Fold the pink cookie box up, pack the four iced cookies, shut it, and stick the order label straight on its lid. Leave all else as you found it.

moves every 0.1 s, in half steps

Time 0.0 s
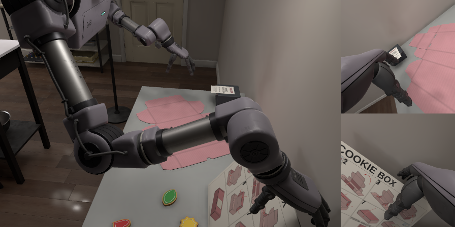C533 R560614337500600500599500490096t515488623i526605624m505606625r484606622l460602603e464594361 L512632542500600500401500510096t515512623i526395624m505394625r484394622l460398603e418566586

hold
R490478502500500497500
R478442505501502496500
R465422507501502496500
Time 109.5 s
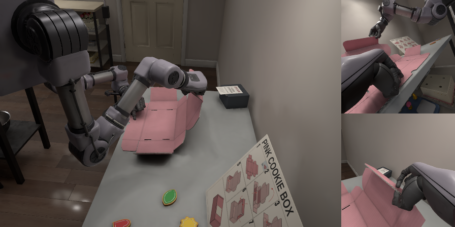C533 R523619470506587548590474536001t517533610i521553609m505545563r488542556l472540551e444629399 L461672501526576440443562554000t521456581i520453625m505457574r489460566l473462560e387621491

R582536494491504516500 Li499511495
R582540494490506518500
R580538495491506516500
R576536494491506513500t499507496i499495498
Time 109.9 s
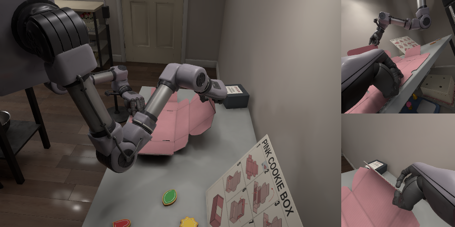C533 R541627468497590543594488533000t516534610i521553609m505545563r488543556l472540551e465626392 L461672501526576440443562554000t521456581i520454624m505457574r489460566l473462560e387621491

R546522495493504508500t500502499i500498500
Rt500499500i500500499
Rt500498500i500501499
Rt500498500i500501499 Li499509496
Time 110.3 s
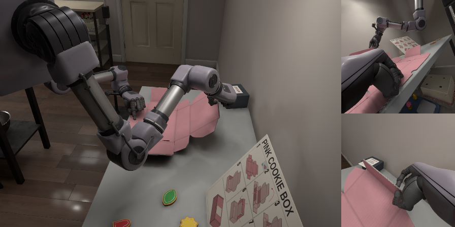C533 R547629468494591540594492532001t516533610i522554609m505545563r488543556l472540551e471624391 L461672501526576440443562554000t521456581i520454624m505457574r489460566l473462560e387621491

Rt500498500i500501500
Rt500496500i500503500
Rt500494500i501509500m500499503r500499503l500499502 Li499511494
Rt500492501i502514500m500499507r500499505l500499504 Li499512494
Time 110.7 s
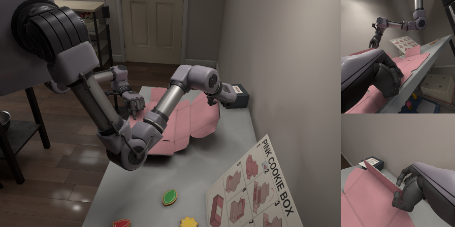C533 R547630468494591540594492532006t516530609i522557609m505545563r488543556l472540551e471624392 L461672501526576440443562554000t521456580i521451625m505457574r489460566l473462560e387621491

R500500500t500494499i502515499m500499509r500499505l500499504
Rt500497499i501511499r500499506l500499505 Li499513494
Rt499500499i500503500m500500504r500499505
Rt500501500i500497501m500500503r500499504l500499503 Li499514494
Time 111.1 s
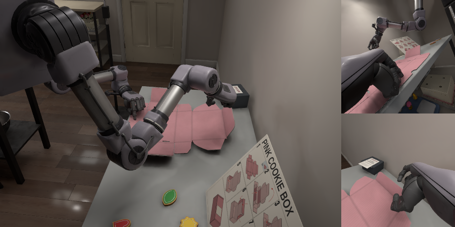C533 R547629468494591540594492532020t516524609i523574609m505543572r489541564l473539557e471624392 L461672501526575440443562554000t521456580i521451625m505457574r489460566l473462560e387621491

Ri500495501l500499502
Rr500499501
hold
Li499515493
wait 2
R498502499 Li499515493
Li499516493
